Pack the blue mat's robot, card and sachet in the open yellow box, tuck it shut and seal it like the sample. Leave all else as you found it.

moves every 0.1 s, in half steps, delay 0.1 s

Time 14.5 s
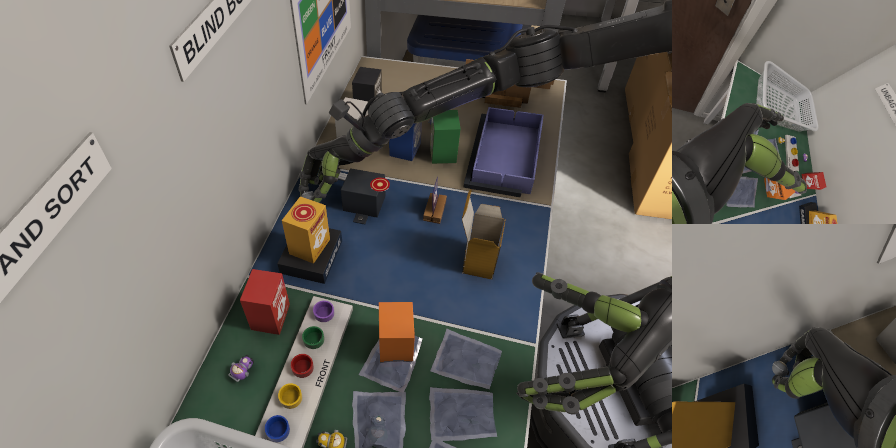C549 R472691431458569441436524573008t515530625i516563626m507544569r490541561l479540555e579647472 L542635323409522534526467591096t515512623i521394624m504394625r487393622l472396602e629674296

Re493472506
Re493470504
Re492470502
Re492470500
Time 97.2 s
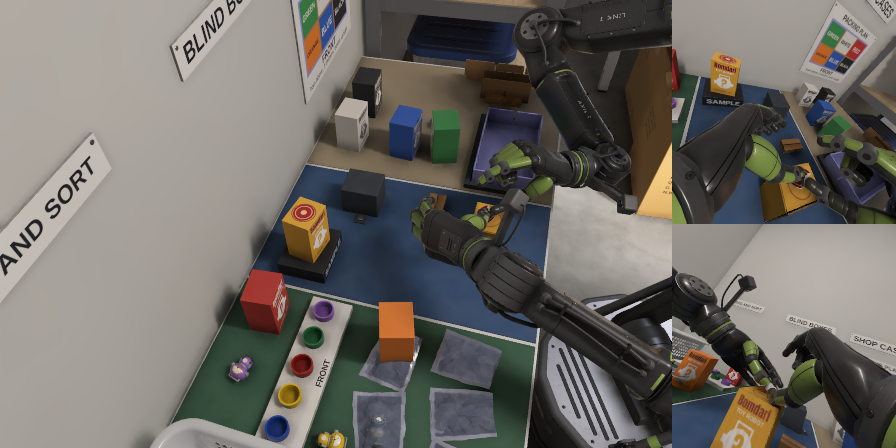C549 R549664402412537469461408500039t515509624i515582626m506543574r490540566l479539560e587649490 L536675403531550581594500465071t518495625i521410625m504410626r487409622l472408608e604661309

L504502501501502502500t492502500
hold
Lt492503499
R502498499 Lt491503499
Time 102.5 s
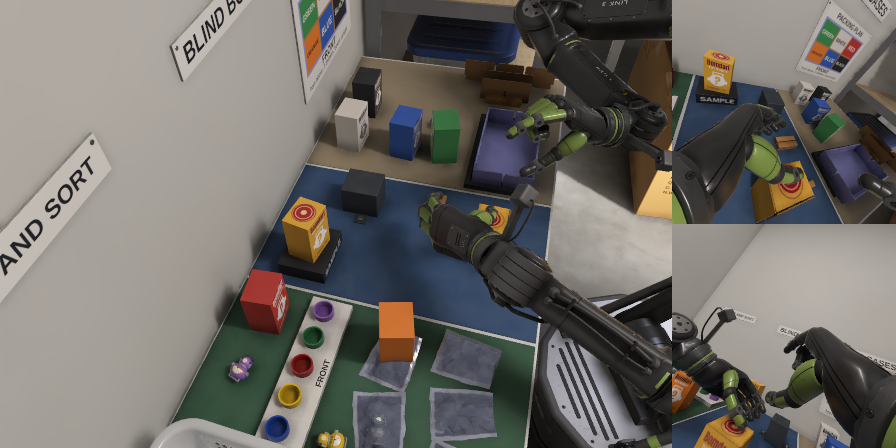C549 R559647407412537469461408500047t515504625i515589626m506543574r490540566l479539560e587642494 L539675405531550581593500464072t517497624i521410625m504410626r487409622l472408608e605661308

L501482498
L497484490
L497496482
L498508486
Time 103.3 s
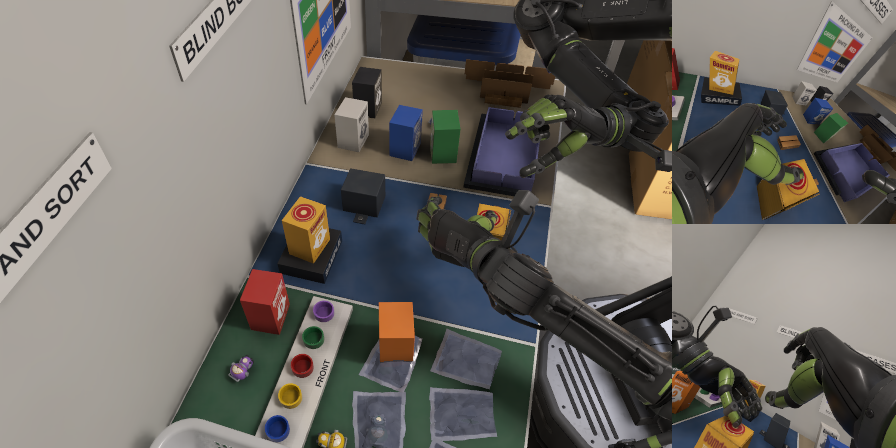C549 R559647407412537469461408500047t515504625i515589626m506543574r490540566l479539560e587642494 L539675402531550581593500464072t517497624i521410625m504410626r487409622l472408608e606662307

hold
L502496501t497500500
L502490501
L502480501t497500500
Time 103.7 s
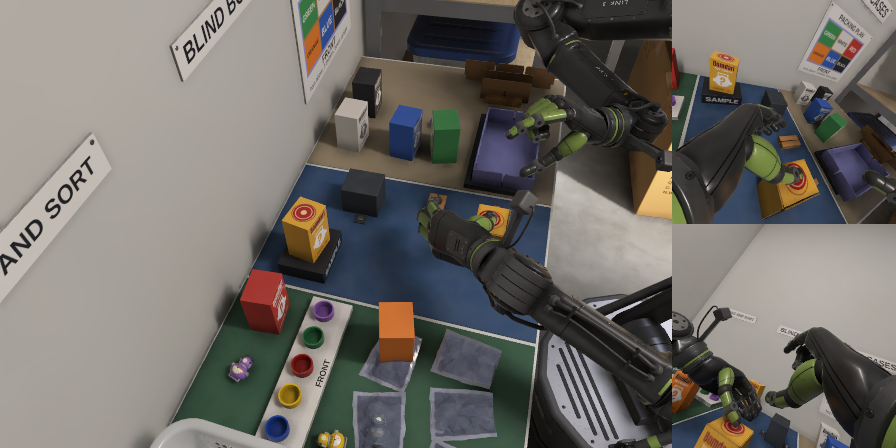C549 R559647407412537469461408500047t515504624i515589626m506543574r490540566l479539560e587642494 L539674402531550581593500464072t515497624i521410625m504410626r487409622l472408608e605661307

L501472496t499500500
L492460473t501500500
L483454449e497470476
L481452433
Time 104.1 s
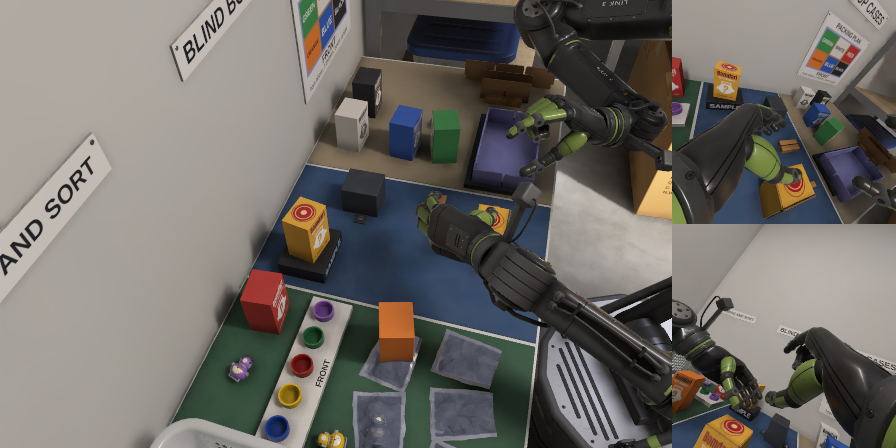C549 R559647407412537469461408500047t515504625i515589626m506543574r490540566l479539560e587642494 L537667397531550581593500464072t515497624i521410625m504410626r487409622l472408608e605657304

L487450425
L496448420
L502448418
L504452420
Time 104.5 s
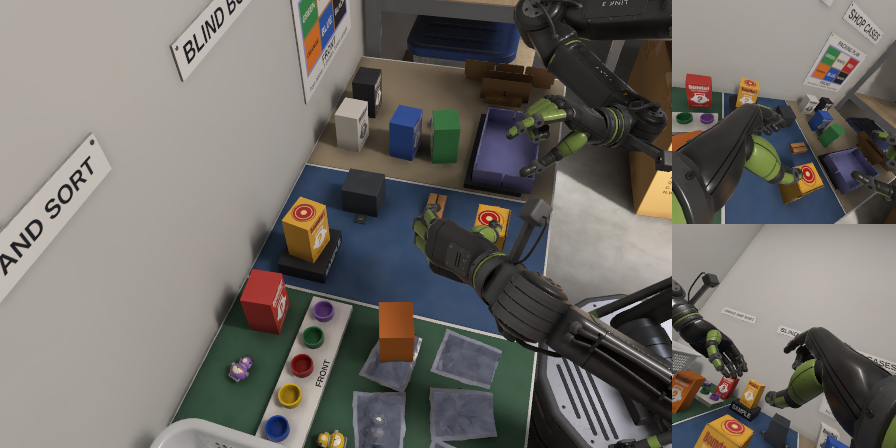C549 R559647407412537469461408500047t515504624i515589626m506543574r490540566l479539560e587642494 L535656379531550581593500464072t515497624i521410625m504410626r487409622l472408608e607651296

L506456426
L505466445
L503480468
L503490487
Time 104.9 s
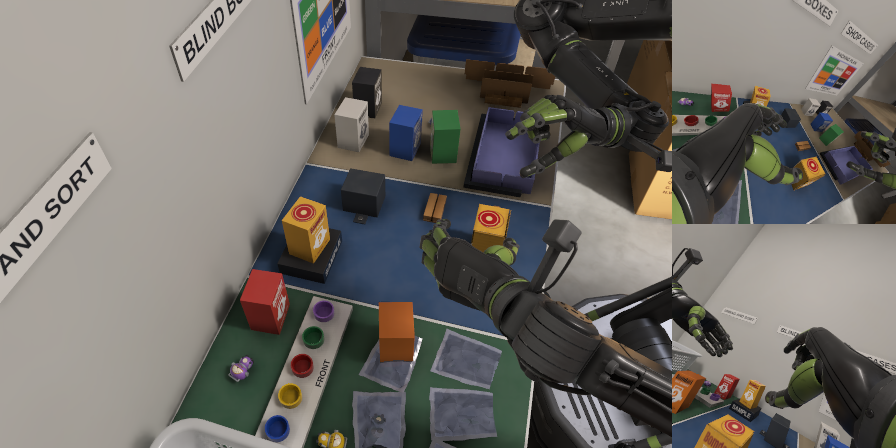C549 R559647407412537469461408499047t515504625i515589626m506543574r490540566l479539560e587642494 L535649366531550581593500464072t515497624i521410625m504410626r487409622l472408608e610648291

hold
hold
hold
hold
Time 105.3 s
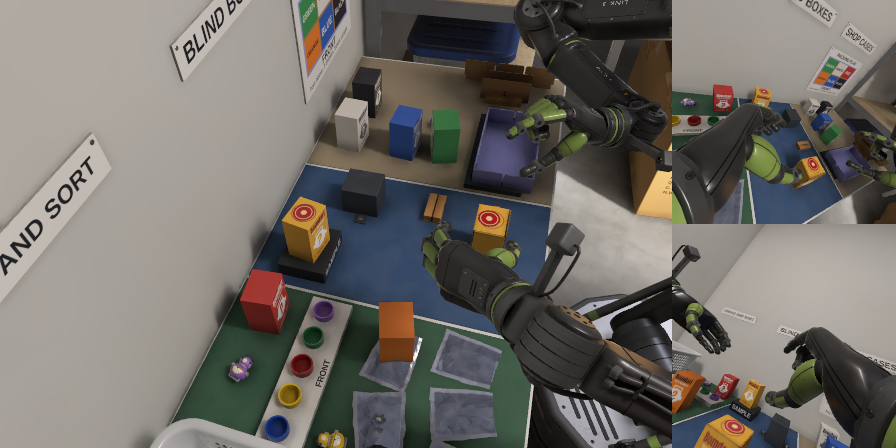C549 R559647407412537469461408500047t515504625i515589626m506543574r490540566l479539560e587642494 L535648366531550581593500464072t515497624i521410625m504410626r487409622l472408608e610648291

hold
hold
hold
hold
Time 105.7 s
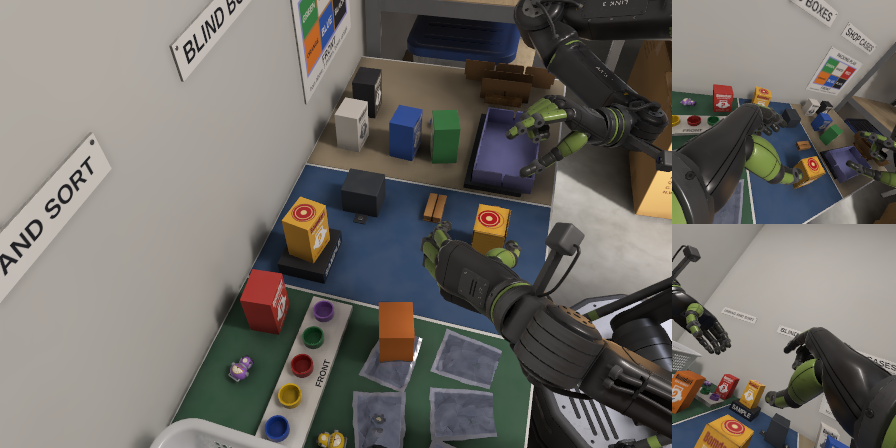C549 R559647407412537469461408499047t515504625i515589626m506543574r490540566l479539560e587642494 L535648366531550581593500464072t515497624i521410625m504410626r487409622l472408608e610648291

done
